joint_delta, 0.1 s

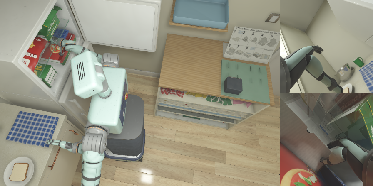R joints 12 30 18 105 16 -37 29, 550 -478 1236, 80 -24 -55, 53 -16 83, 51, tips 13 30 105, 18 96 102, 7 93 104. L joints 1 64 -65 137 73 91 -101, 316 229 1114, 88 1 -47, -47 0 -88, 81, tips 13 26 94, 17 -104 94, 4 -104 95. Torso joints 438. Base. Camera -231 382 2250, 5 -44 -90, -100 -10 -1

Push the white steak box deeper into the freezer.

R516505496475500508496502t500500500i500500499m492504501 L500500500500500500501500t500500500 B500500500
